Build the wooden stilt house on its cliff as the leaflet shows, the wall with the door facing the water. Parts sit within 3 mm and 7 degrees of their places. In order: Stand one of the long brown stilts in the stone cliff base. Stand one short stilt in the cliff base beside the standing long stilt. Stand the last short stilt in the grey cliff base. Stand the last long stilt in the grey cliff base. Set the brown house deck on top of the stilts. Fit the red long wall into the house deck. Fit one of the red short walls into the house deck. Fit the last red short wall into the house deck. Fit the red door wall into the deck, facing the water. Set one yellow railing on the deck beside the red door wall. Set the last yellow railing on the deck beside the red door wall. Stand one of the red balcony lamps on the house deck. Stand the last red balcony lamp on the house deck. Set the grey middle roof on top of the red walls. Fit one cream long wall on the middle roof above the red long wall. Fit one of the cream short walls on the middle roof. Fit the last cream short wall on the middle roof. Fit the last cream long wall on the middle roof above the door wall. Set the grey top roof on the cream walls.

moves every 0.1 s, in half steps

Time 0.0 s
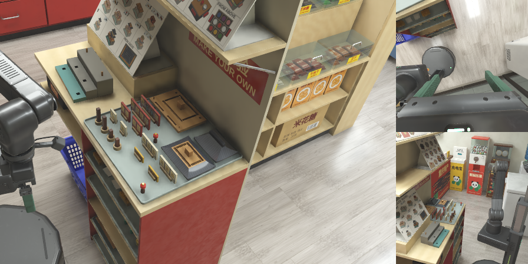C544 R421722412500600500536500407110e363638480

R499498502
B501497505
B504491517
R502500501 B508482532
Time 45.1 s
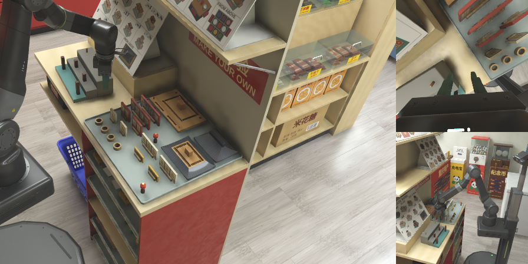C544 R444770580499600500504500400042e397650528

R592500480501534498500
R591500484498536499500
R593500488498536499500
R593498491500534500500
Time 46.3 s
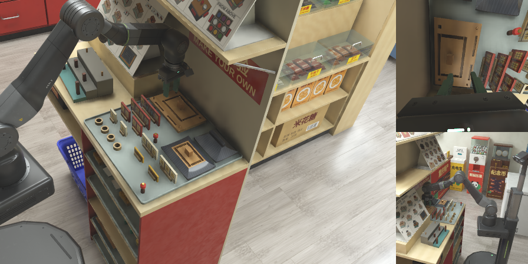C544 R507771578499600500430499429042e433673534

R571514504501532498500
R548522503501526498500
R521526500501516498500
R506522500
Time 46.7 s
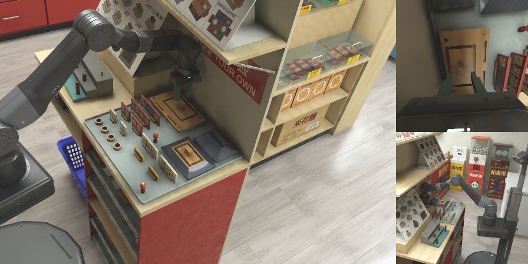C544 R516776578500600501419500442042e441682536

R498510499498502499500
hold
hold
R497498500
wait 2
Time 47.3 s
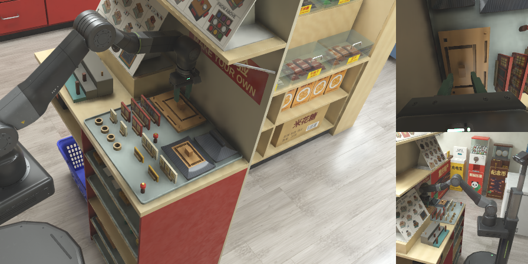C544 R516777579500600500419500442042e441683537

R496498502
hold
hold
hold
R497508497
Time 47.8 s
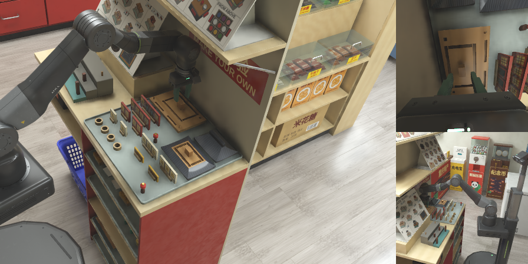C544 R516777579500600500419500442042e441683537

R497520497
R498534499
R500538500
R498534499
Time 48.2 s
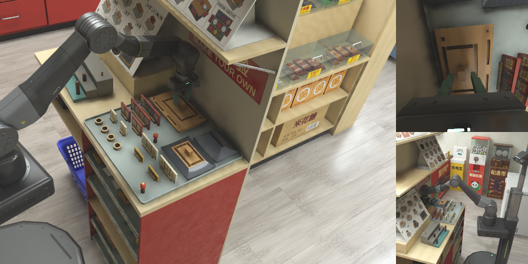C544 R516784579500600500419500442042e442686538

R497526500
R497512500
hold
hold
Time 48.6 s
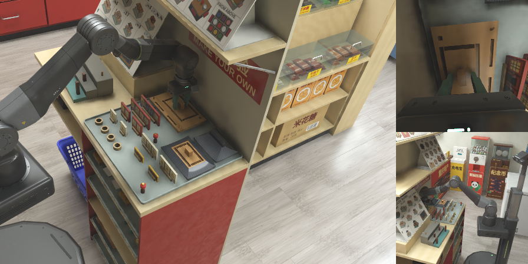C544 R516787579500600500419500442042e443687539

R498498499503502500460
R498498499503502500460
R498498499500500500460
hold
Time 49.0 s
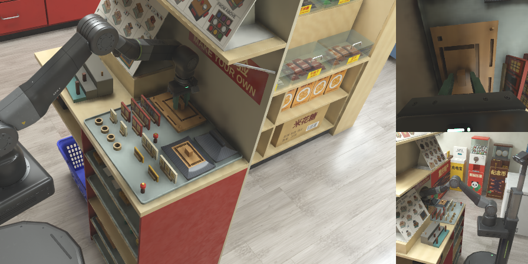C544 R516787579500600500418500443027e443687539

R498498499500500500462
hold
hold
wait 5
R497480500
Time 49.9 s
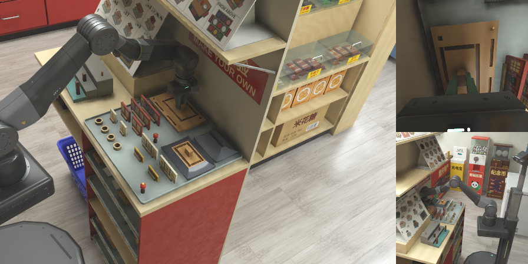C544 R516787579500600500418500443018e443687539

R496460499
R485434490
R470420479500502500500
R447428464
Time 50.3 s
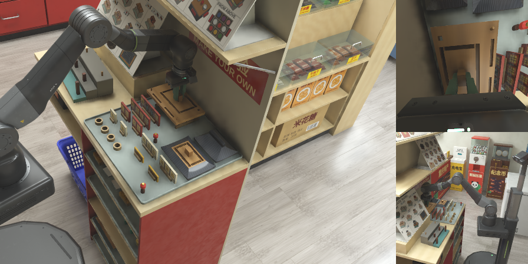C544 R512773576500600501418501443018e438678535

R424452450
R414472443500502500500
R411484441
R408488444499502502500
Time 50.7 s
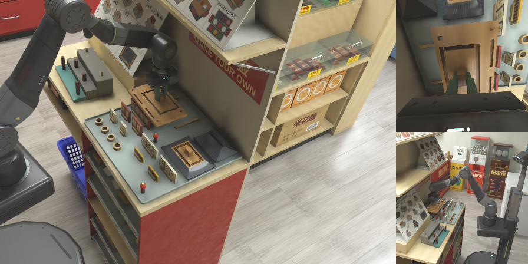C544 R493768563501600501417501444018e425661525

R405486451
R399484467499502502500
R396484486
R397484511499502502500
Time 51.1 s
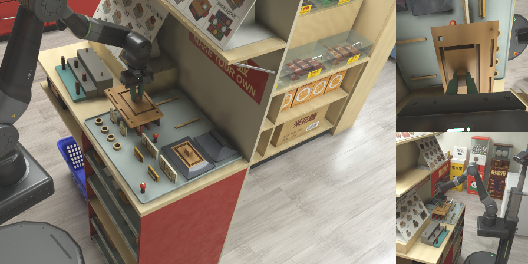C544 R470765558500600501416500445018e411650518

R402486533
R410486554500502500500
R419486568
R426486579500502500500
